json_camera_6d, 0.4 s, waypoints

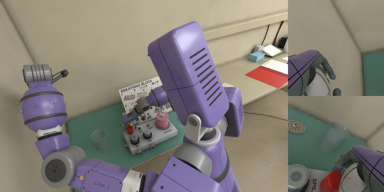R -92 217 1062, 8 79 61, -100 6 5, 49, tips 15 15 124, 23 79 125, 7 79 125, -10 41 66. L -397 47 681, 7 79 61, 82 31 -48, 12, tips 17 -28 106, 17 -66 108, 6 -43 74, -10 -41 66. Base. Camera 910, -7 -79 -61
{"right": {"position": [-0.092, 0.217, 1.062], "rotation": [-0.007, 0.616, -0.788, -0.997, 0.057, 0.053], "gripper": 0.049, "thumb": [0.015, 0.015, 0.124], "index": [0.023, 0.079, 0.125], "middle": [0.007, 0.079, 0.125], "ring": [-0.010, 0.041, 0.066]}, "left": {"position": [-0.397, 0.047, 0.681], "rotation": [0.567, -0.535, 0.626, 0.821, 0.306, -0.482], "gripper": 0.012, "thumb": [0.017, -0.028, 0.106], "index": [0.017, -0.066, 0.108], "middle": [0.006, -0.043, 0.074], "ring": [-0.010, -0.041, 0.066]}, "base": [0.000, 0.000, 0.000]}

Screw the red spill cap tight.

{"right": {"position": [-0.093, 0.215, 1.062], "rotation": [0.560, 0.480, -0.676, -0.825, 0.394, -0.405], "gripper": 0.049, "thumb": [0.015, 0.015, 0.124], "index": [0.024, 0.079, 0.125], "middle": [0.007, 0.079, 0.125], "ring": [-0.010, 0.041, 0.066]}, "left": {"position": [-0.397, 0.047, 0.680], "rotation": [0.567, -0.535, 0.626, 0.821, 0.307, -0.481], "gripper": 0.012, "thumb": [0.017, -0.027, 0.106], "index": [0.018, -0.066, 0.108], "middle": [0.006, -0.043, 0.074], "ring": [-0.010, -0.040, 0.065]}, "base": [0.000, 0.000, 0.000]}
